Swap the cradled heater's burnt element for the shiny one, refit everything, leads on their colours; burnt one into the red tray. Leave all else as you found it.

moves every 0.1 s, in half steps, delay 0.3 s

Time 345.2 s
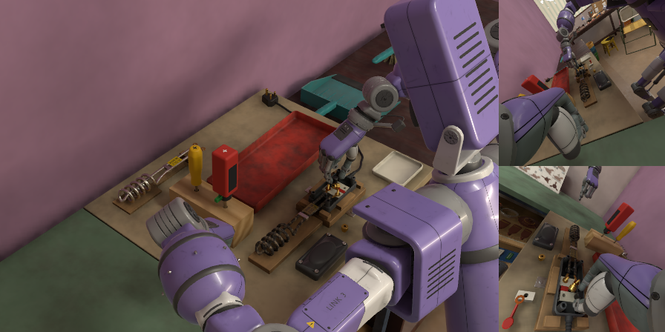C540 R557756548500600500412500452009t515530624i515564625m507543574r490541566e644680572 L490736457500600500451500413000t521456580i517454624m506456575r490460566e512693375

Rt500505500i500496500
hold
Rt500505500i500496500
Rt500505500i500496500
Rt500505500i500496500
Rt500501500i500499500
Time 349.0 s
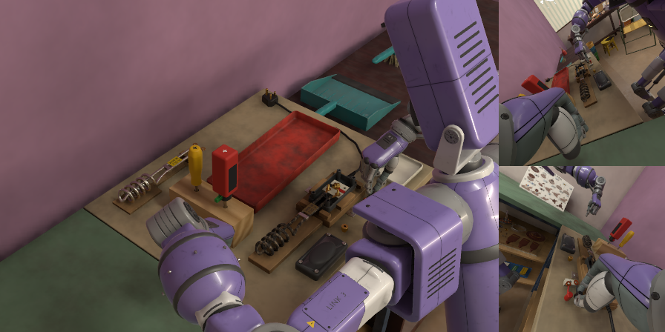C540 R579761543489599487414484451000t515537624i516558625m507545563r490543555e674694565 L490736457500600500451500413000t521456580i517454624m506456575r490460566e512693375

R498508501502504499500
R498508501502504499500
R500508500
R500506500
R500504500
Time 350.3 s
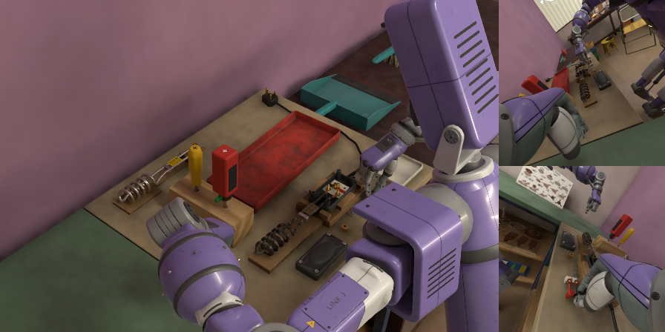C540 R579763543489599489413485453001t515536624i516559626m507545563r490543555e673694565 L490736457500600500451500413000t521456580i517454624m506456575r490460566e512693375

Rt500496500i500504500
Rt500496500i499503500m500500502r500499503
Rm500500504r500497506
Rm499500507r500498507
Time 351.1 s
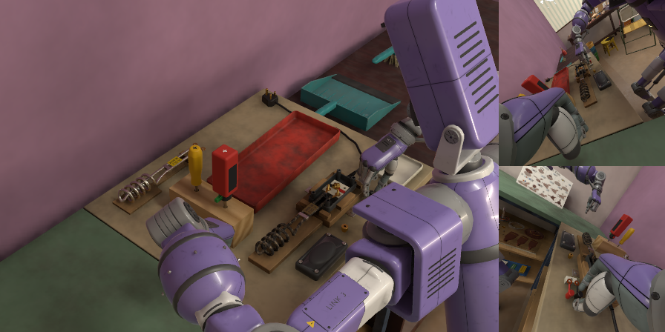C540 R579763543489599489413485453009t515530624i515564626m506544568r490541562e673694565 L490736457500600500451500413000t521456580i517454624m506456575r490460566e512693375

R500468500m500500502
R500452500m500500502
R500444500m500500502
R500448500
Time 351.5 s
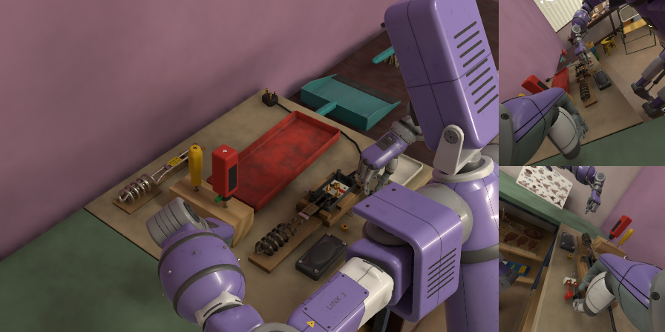C540 R579761543489599489413485453009t515530624i515564626m506544572r490540566e674694565 L490736457500600500451500413000t521456580i517454624m506456575r490460566e512693375

R500460500
R500478500
hold
hold
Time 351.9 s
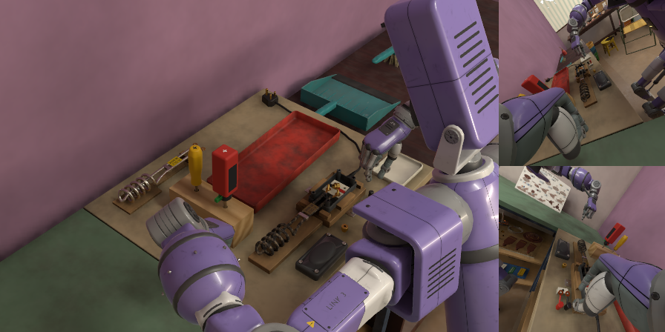C540 R579750543489599489413485453009t515530624i515564626m506543574r490540566e676692564 L490736457500600500451500413000t521456580i517454624m506456575r490460566e512693375

hold
R496500501502490503500t500499500i500501500
R491500501505478507500
R487500502507466510500e476496514
R484500501506458513500e466494518
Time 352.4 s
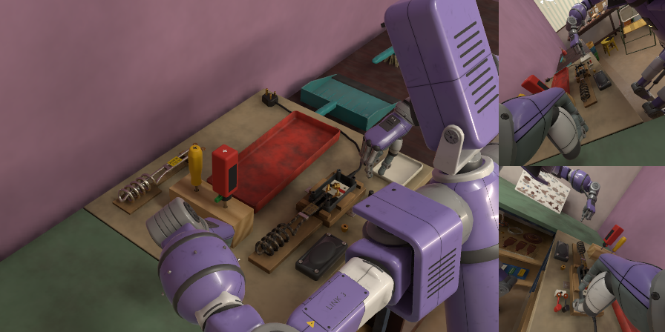C540 R579748543489599489413485453009t515530624i515564626m506543574r490540566e676692563 L490736457500600500451500413000t521456580i517454624m506456575r490460566e512693375

R482502503507450514500e457498522
R481502504511444516500
R478500503512442518500
R478500503510442518500
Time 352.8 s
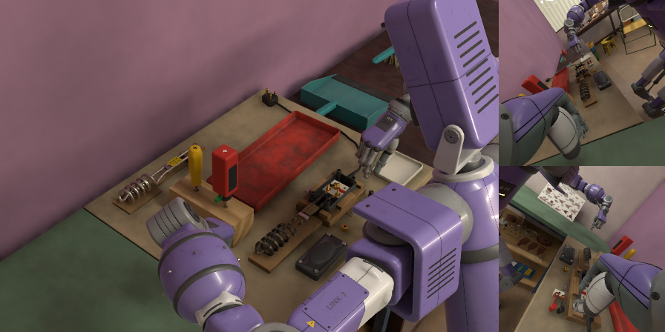C540 R576748543485598490427482434010t515529624i516565626m506544574r490540566e671691566 L490736457500600500451500413000t521456580i517454624m506456575r490460566e512693375

R478502503510442518500e440504519
R478502503511442519500e441500516
R478500503512442518500e437500514
R479502505511442516500e437506512
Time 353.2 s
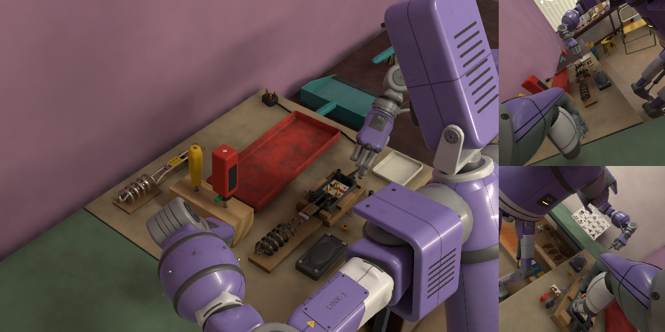C540 R572748544477597488464480409010t515529624i516565626m506544574r490540566e660693571 L490736457500600500451500413000t521456580i517454624m506456575r490460566e512693375

R477500506512442518500e438502509
R477502506510444518500e439502506
R481502504510448515500e446498503
R482500503510452515500e452500501
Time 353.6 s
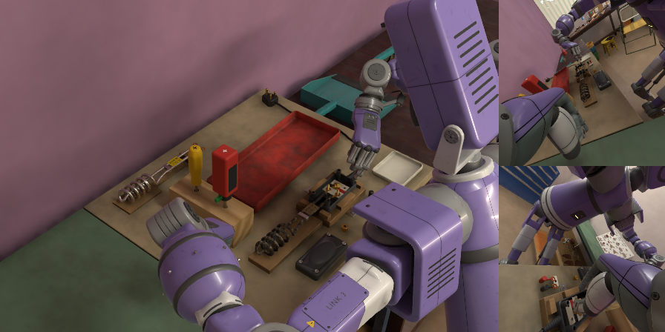C540 R567748544470594484509486401010t515529624i516565626m506544574r490540566e647693574 L490736457500600500451500413000t521456580i517454624m506456575r490460566e512692375

R485500503508464512500e466498499
R489500502506474508500
R494500502503486505500
hold
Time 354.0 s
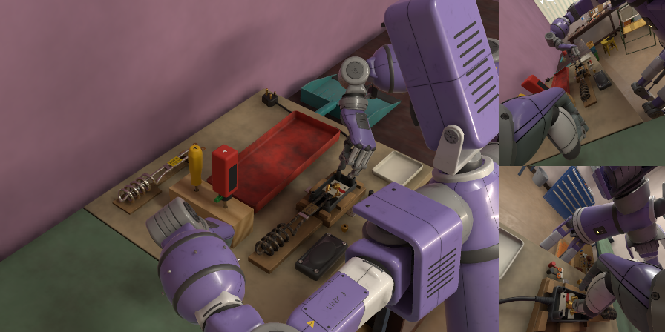C540 R562748545466591478548496412010t515529624i516565626m506544574r490540566e635693574 L490736457500600500451500413000t521456580i517454624m506456575r490460566e512693375

hold
R499504498494500509500
R496510498487498516500
R496514498485496520500
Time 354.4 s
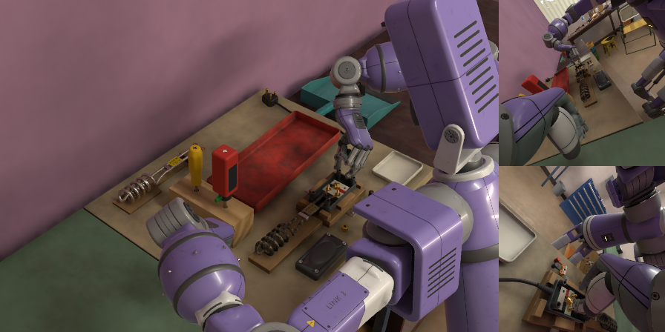C540 R560748545465591476558500419010t515529624i516565626m506544574r490540566e631693574 L490736457500600500451500413000t521456580i517454624m506456575r490460566e512692375

R494514499484496523500
R494514499484496523500
R496516498485496520500e513542498
R497524499489496515500e512546496
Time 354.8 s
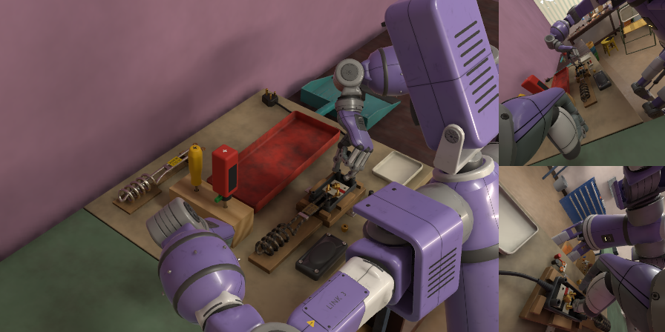C540 R560750544457585468560500420010t515529624i516565626m506544574r490540566e634697574 L490736457500600500451500413000t521456580i517454624m506456575r490460566e512692375

R500528500494498509500e507542495
R500520500
hold
hold
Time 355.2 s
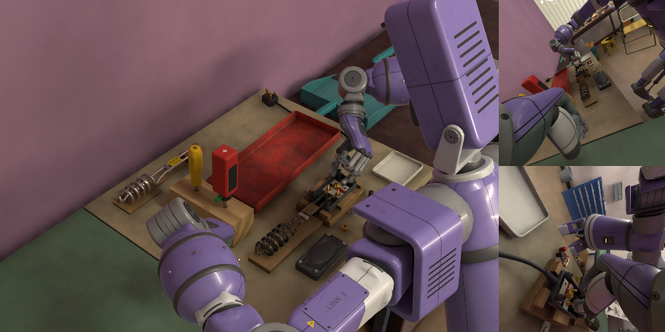C540 R558753544447574458562500422010t515529624i516565626m506544574r490540566e637706574 L490736457500600500451500413000t521456580i517454624m506456575r490460566e512693375

hold
R499502498
R499504498
R500508500
R500508500
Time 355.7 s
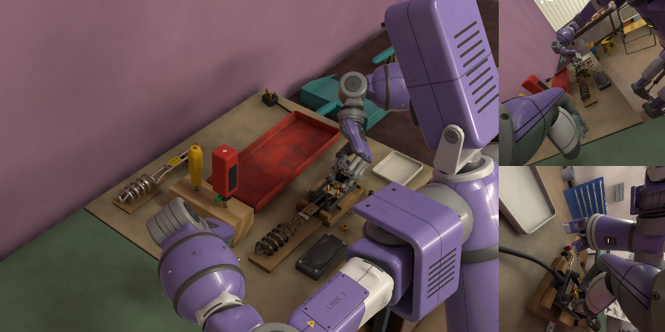C540 R558756544446572457562500422010t515529624i516565626m506544574r490540566e637709574 L490736457500600500451500413000t521456580i517454624m506456575r490460566e512693375

R500508500
R500508500
R500508500
hold
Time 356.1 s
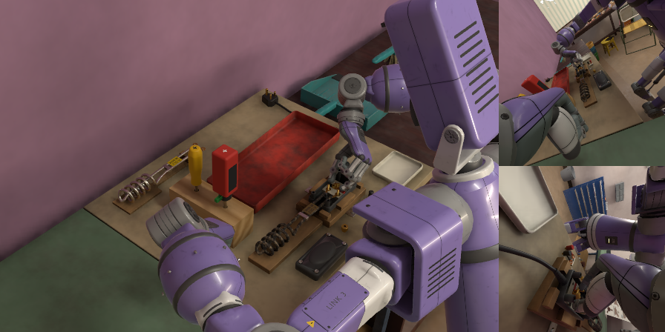C540 R558757544446572457562500422010t515529624i516565626m506544574r490540566e637709574 L490736457500600500451500413000t521456580i517454624m506456575r490460566e512693375

hold
R500500500
hold
Ri499500500
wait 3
Rt500505500i501494500
R500502500
Ri501494500
Rt500499500i501493500
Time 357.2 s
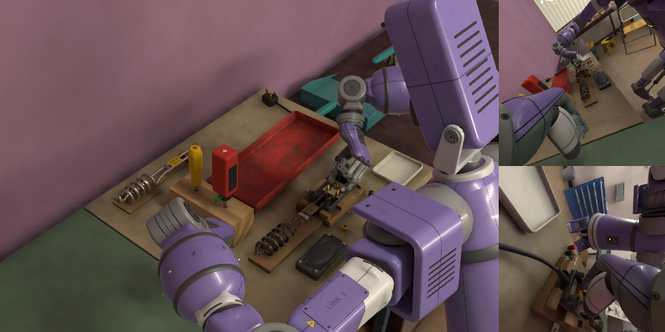C540 R558758543446572457562500422010t515529624i515565626m506544574r490540566e637710573 L490736457500600500451500413000t521456580i517454624m506456575r490460566e512693375

Ri501492499
Rt500502499i501494499
Rt500507498i501493497r500500499
Rt501512497i502490496m500500497r500500497
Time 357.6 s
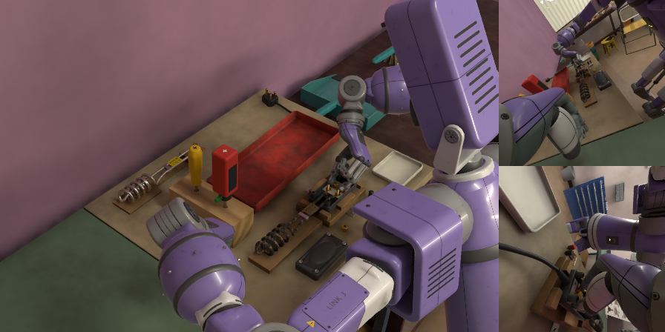C540 R558758543446572457562500422005t515531625i515560626m506544574r490540566e637710573 L490736457500600500451500413000t521456580i517454624m506456575r490460566e512693375

hold
Rm500500497r500500497
R498502501500500500500t501509498m500500497r500500497
Rm500500497
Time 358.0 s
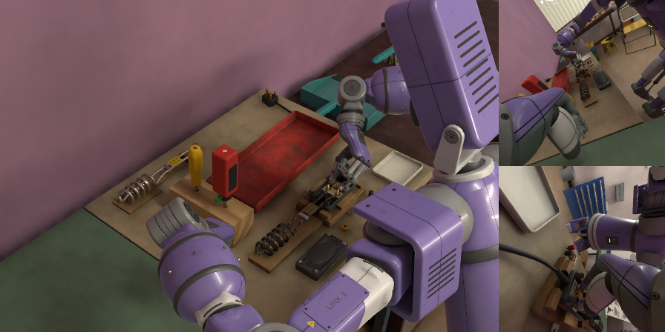C540 R558758543446572457562500422004t514532624i516558626m506544573r490540565e637710573 L490736457500600500451500413000t521456580i517454624m506456575r490460566e512693375

Rm500500497r500500497
hold
Rm500500497r500501497
hold
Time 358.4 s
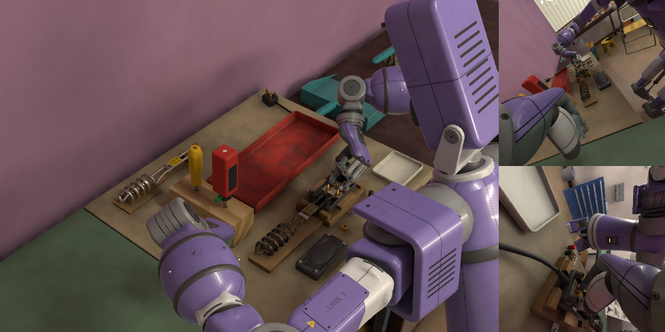C540 R558758543446572457562500422003t515533624i516558626m506544569r490540561e637710573 L490736457500600500451500413000t521456580i517454624m506456575r490460566e512693375

hold
Rt502509498m500500497r500501498
hold
hold
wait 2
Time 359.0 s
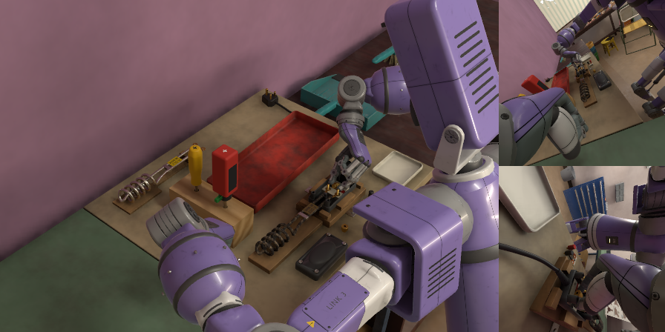C540 R558758543446572457562500422003t515533624i516558626m506544565r490541557e637710573 L490736457500600500451500413000t521456580i517454624m506456575r490460566e512693375

hold
R500500500
R500498500
R500494500t502508498i501492498m500501499r500501500
R500492500t501505499i500495499m500501501r500501501
R500490500m500500502r500500502
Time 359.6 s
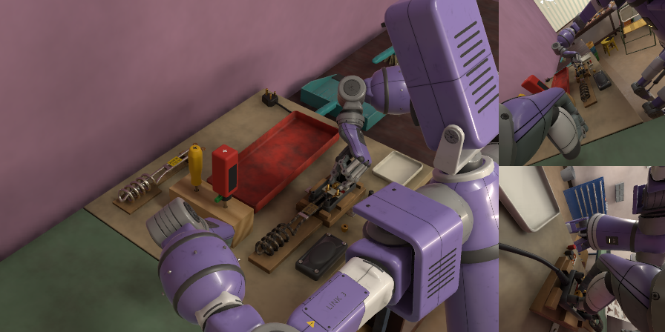C540 R558758543446572457562500422003t515532625i516558626m507544563r490542556e637710573 L490736457500600500451500413000t521456580i517454624m506456575r490460566e512693375

R500486500i501494498m500499504r500499503
R500484500r500499503
R500484500
R500484500
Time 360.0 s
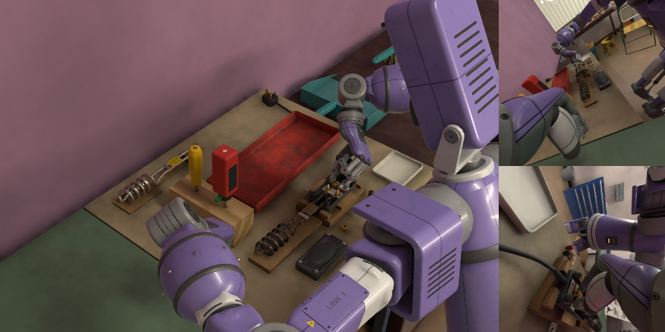C540 R558757543446572457562500422004t515532625i516558626m507545564r490543557e637710573 L490736457500600500451500413000t521456580i517454624m506456575r490460566e512693375

R498486501
R498488501
R500492500
hold
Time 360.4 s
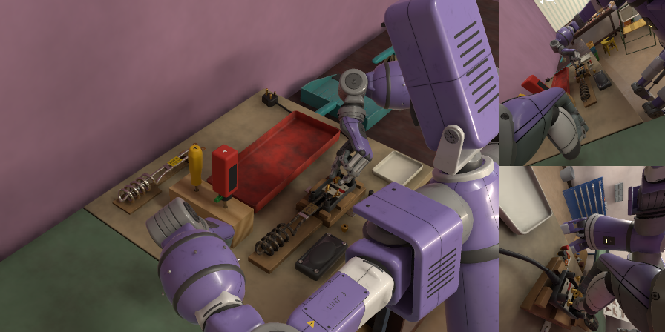C540 R558753543446572457562500422004t515532625i516558626m507544567r490542560e637708574 L490736457500600500451500413000t521456580i517454624m506456575r490460566e512693375

hold
hold
R502494496505496494500
R505486489513494486500
